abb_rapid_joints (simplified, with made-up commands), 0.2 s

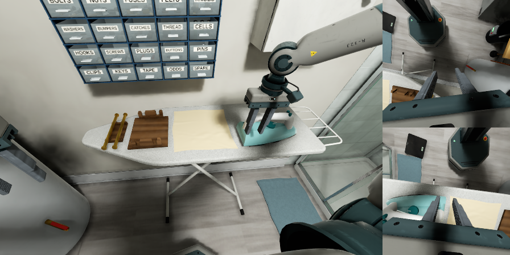R joints -27 129 16 127 -67 57 -123, 443 -371 1012, -2 3 -100, 22 97 3, 40. L joints 114 64 -94 133 -69 95 -102, 410 305 1079, -3 -2 -100, -15 99 -1, 58. Torso joints 695. Base. Camera 132 -24 1423, 68 -21 -70, -30 -95 0
T_ROB_R: MoveAbsJ [-26.7,128.8,15.6,127.4,-66.8,57.1,-122.7], v10, fine, tool0;
T_ROB_R: g_MoveTo 40.1;
T_ROB_L: MoveAbsJ [114.2,64.3,-94.5,133.1,-68.7,95.0,-102.0], v10, fine, tool0;
T_ROB_L: g_MoveTo 58.2;
Set_torso [694.9];
Set_base [0.0,0.0,0.0];

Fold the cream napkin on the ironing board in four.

T_ROB_R: MoveAbsJ [-29.6,130.5,16.0,123.3,-62.4,54.9,-114.0], v100, fine, tool0;
T_ROB_L: MoveAbsJ [112.0,54.5,-97.1,129.3,-70.3,88.5,-89.5], v300, fine, tool0;
T_ROB_L: g_MoveTo 40.2;
Set_base [0.0,0.1,0.0];
